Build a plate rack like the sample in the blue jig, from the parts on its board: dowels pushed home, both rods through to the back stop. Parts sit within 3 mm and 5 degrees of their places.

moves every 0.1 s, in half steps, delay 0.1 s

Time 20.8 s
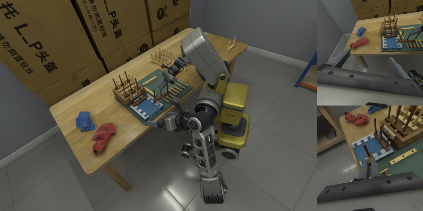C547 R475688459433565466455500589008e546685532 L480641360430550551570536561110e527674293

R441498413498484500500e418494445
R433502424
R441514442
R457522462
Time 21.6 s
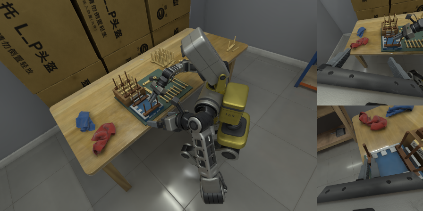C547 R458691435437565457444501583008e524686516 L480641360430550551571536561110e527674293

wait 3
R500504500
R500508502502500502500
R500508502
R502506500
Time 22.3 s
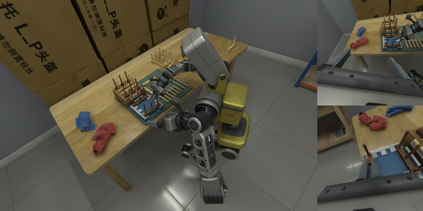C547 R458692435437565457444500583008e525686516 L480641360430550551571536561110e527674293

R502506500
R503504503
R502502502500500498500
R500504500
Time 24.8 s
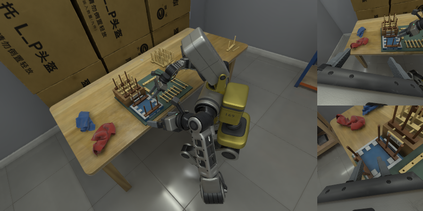C547 R460689450431570482474499597041e526681519 L480641360430549552571536561110e527674293

R500502549500536498500
R500504547500536498500
R498508547501536496500
R496512546501536496500
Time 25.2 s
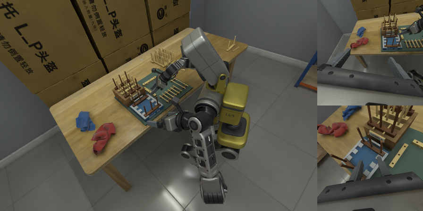C547 R460690460430572501501500600041e526680520 L480641360430550551571536561110e527674293

R496514546501536496500
R497518544499536496500e500490502
R495524542498536498500e501478506
R495528542500536498500e499478504
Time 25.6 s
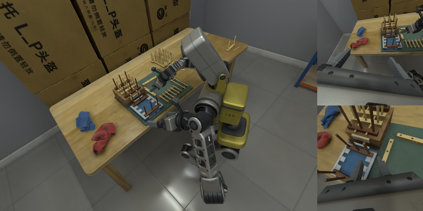C547 R459694470435574519528500596041e526679520 L480641360430550551571536561110e527674293

R493534541501536496500e496478501
R492538537498536498500e496484499
R490542537497536497500e495482497
R490544537498536498500e491478494
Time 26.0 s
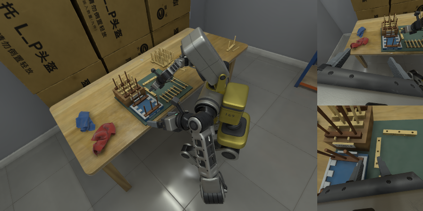C547 R458701479444575535553500585041e525675520 L480641360430550551570536561110e527674293

R490546535498536498500e490484492
R493542531498532498500e488488489
R496524520498520498500e492492492
R498508508
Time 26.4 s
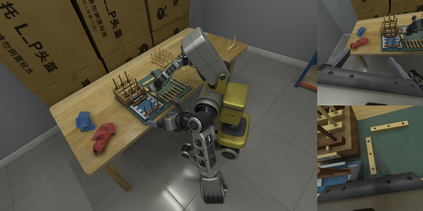C547 R456711486456576547572500569041e523671518 L480641360430550551571536561110e527674293

hold
hold
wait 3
R500518498
R500538498
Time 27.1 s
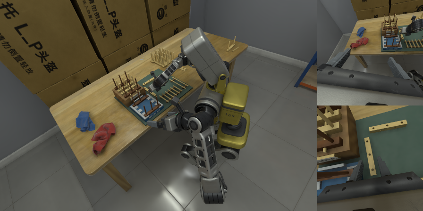C547 R456711487456577547573500568041e523671518 L480641360430550551571536561110e527674293

R498546498
R498540498
R500524498502500500500
R500510500
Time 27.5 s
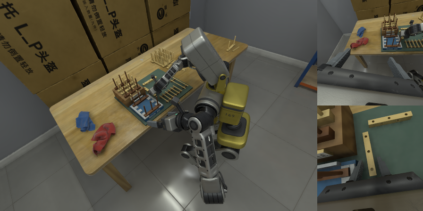C547 R456719486457577547573500568041e523675518 L480641360430550551570536561110e527674293

hold
hold
R500498500500500500460
hold
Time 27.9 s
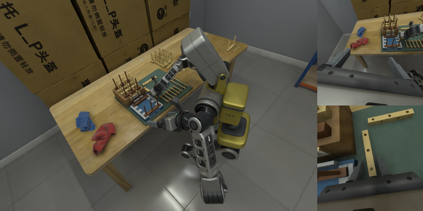C547 R456721486456576548573499568041e523676517 L480641360430550551571536561110e527674293

hold
hold
hold
hold
R500464500
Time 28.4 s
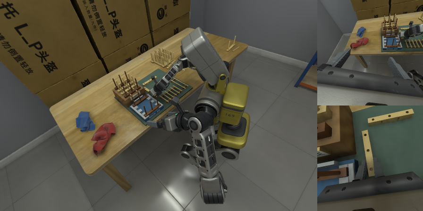C547 R456720486456576548573499568019e523676517 L480641360430550551571536561110e527674293

R502430500500498500500
R506416501500488500500
R510424502500480500500
R514444501500472502500
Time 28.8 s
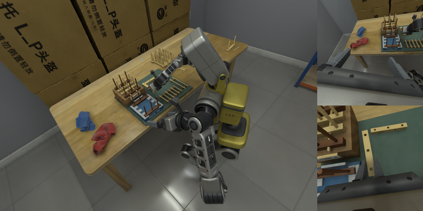C547 R456706486453576545569499573019e524670519 L480641360430550552571536561110e527674293

R518466500500466502500
R520480500500462500500
R518486500500462500500
R518490500500464502500
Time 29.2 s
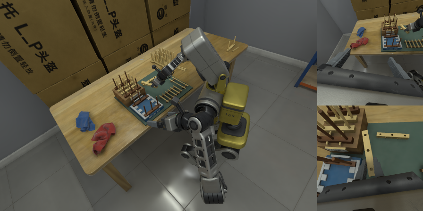C547 R460699486443576531548500588019e532666526 L480641360430550552571536561110e527674293

R518492500500464502500
R520494500502462500500e552498532
R520498500500462500500e553496528
R520498500500464502500
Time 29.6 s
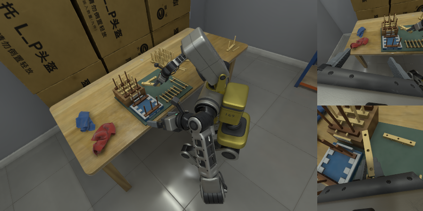C547 R465697486436575515521499598019e543666533 L480641360430550552571536561110e527674293

R520498500500464502500
R520500500500464500500
R518500500500464500500
R518500500500462502500
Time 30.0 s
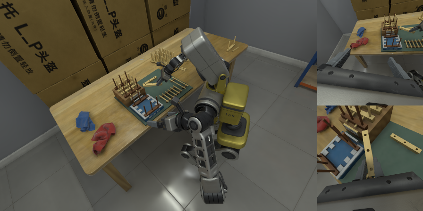C547 R469697486434575497494500600019e554667538 L480641360430549552571536561110e527674293

R518500500500462502500
R517502498500464500500
R515502495500464500500
R515502495500462502500
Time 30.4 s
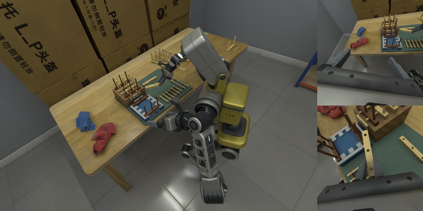C547 R473698486437575478467500594019e564668541 L480641360430549552571536561110e527674293

R512502492498462502500
R507504487498464500500
R498506479500464500500
R477512464502470502500e460502493
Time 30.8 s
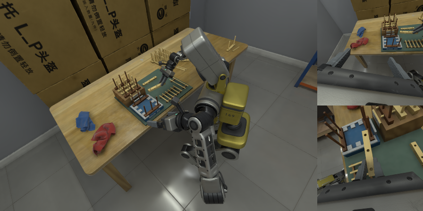C547 R475698484445574461442501582019e567669541 L480641360430550551571536561110e527674293

R454520447500480502500e430504483
R436522435
R429524431500498500500
R425524430
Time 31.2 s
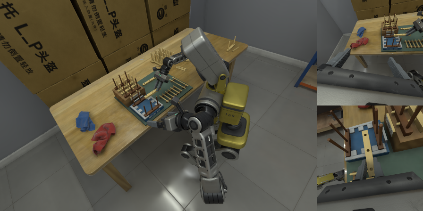C547 R464702472450574454432500574019e554671538 L480641360430550551570536561110e527674293

R429524433
R444528449
R461532465
R479522483
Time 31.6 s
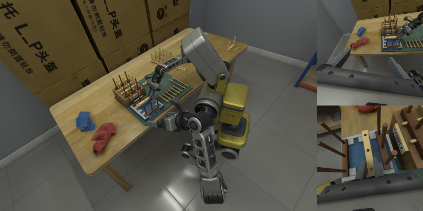C547 R450708459450574454432500574019e536673529 L480641360430550551570536561110e527674293

hold
hold
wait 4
R500502500502500500500
R500506500
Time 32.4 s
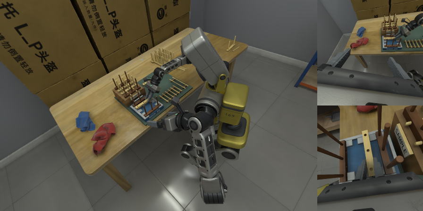C547 R449710458450574454433500574019e533675527 L480641360430550551571536561110e527674293

R500508500
R502508500
hold
R503502503
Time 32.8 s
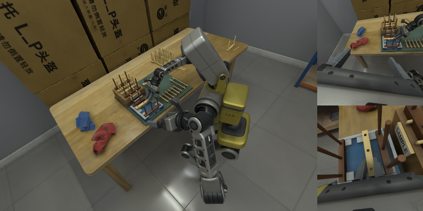C547 R449712458450574455433499574019e533675527 L480641360430550551571536561110e527674293

R503502503500500498500
R502502502
R500504500503500497500
R500506500505500495500
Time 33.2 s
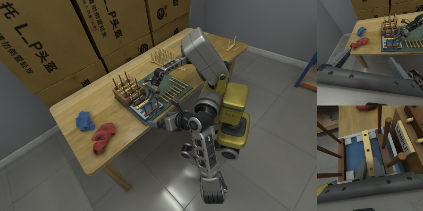C547 R449712458450574455432500574019e534675527 L480641360430550551571536561110e527674293

R500506500
R500504500503500497500
hold
hold
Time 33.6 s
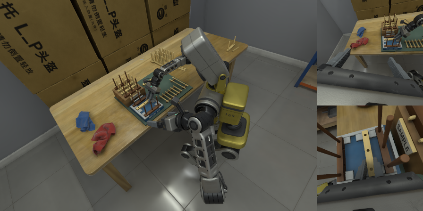C547 R449713458453577457432500574019e532675526 L480641360430550551570536561110e527674293

hold
R500502500500500500511
hold
hold
hold
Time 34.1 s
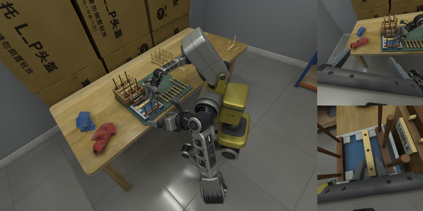C547 R449713458453577457432500574030e532675526 L480641360430550551570536561110e527674293

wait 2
R517476514505500495500
R534454532508498492510
R534452552506498493500
R524470567
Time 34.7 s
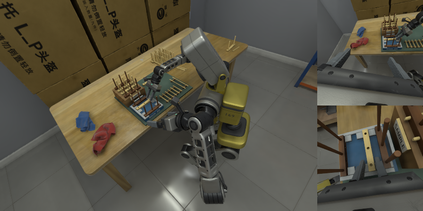C547 R453708461455580459432499573039e534671528 L480641360430550552571536561110e527674293

R510490576498500502500
R501502580495502505500
R497508581494504507500
R495510581494504507500
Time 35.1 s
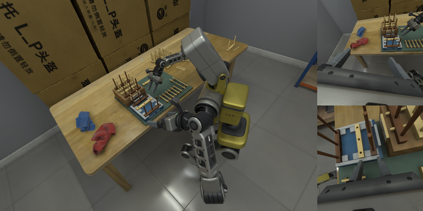C547 R456705477455579459432500574040e544671534 L480641360430550552571536561110e527674293

R495510581494502507500
R494510583494502507500e534506514
R494510583494502507500
R495508581492502507500
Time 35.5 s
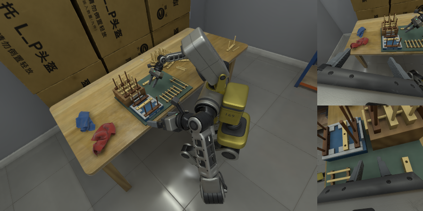C547 R455707495450575456434500575040e552674537 L480641360430549552571536561110e527674293

R495508579492502507500
R495510581494504507500
R495510581494504507500
R495510579494502507500
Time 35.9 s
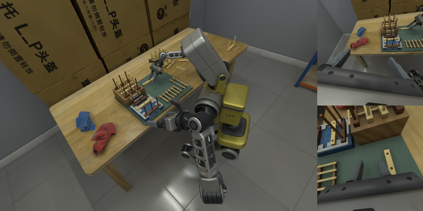C547 R454709513445570454435500576040e556676538 L480641360430550552571536561110e527674293

R494510574494502507500
R495508562496502507500
R498504536497502503500
hold
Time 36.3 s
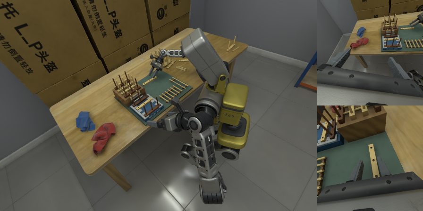C547 R453711529441565451436500577040e555679538 L480641360430550552571536561110e527674293

hold
R500500500
hold
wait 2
R500520500
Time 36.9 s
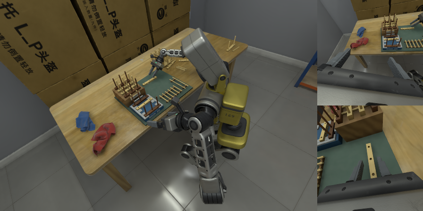C547 R453711530441564451437500577040e555679538 L480641360430550551570536561110e527674293

R500538500502500500500
R500548500
R500544498
R500526498
